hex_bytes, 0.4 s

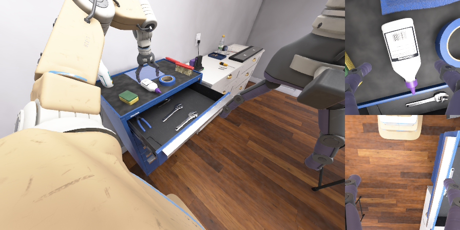R 162 170 125, 0 100 0, -70 0 72, 126, tips 0 -74 146, 0 74 147. L -142 322 639, -6 98 19, 84 -5 54, 99, tips 0 58 146, 0 -57 147. Camera 550, 0 71 71, 100 0 0

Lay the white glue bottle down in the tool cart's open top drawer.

800800800800800800000800800800800800800801806A728008008004928007A780780084F808
